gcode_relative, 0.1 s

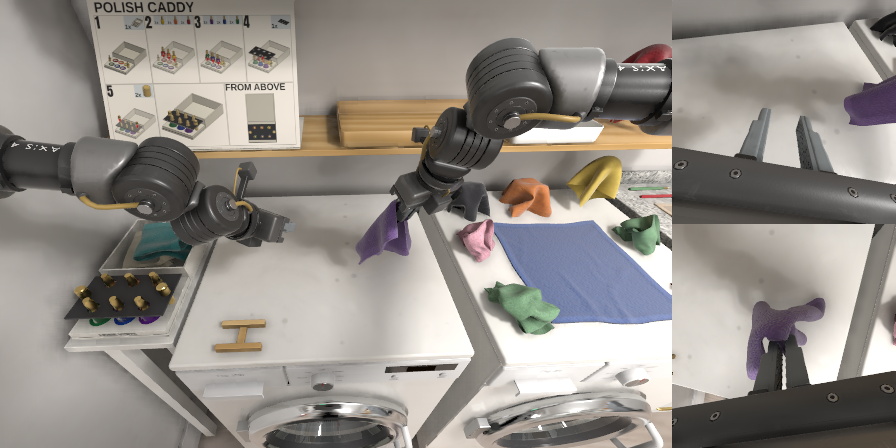R 565 -165 200, 36 16 -92, 40 -92 0, 6. L 590 87 162, 65 -37 -66, -50 -87 0, 30. Base. Head -3 41. Camera 134 -5 558, 75 -4 -66, -5 -100 0

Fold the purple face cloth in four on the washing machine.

T1 G91 G1 X-3.9 Y-3.3 Z12.7 A-0.7 B1.4 C0.9 S5.5
T2 G91 G1 X-0.9 Y-7.0 Z0.6 A-0.5 B-0.9 C-1.3 S30.2
